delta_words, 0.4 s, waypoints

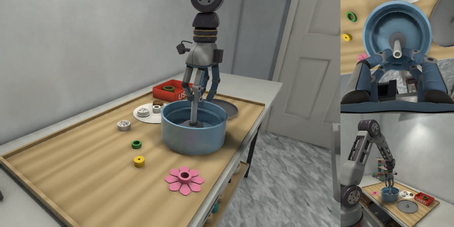R 88 210 540, 1 100 0, 69 0 73, 23, tips 18 -19 146, 18 20 147, -18 19 146, -18 -19 147. Base. Camera 362, 1 44 90, 100 -1 0

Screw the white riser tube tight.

R right 5 away 15 ccw 53 open 1t500500500i500500500m500500500r500500500
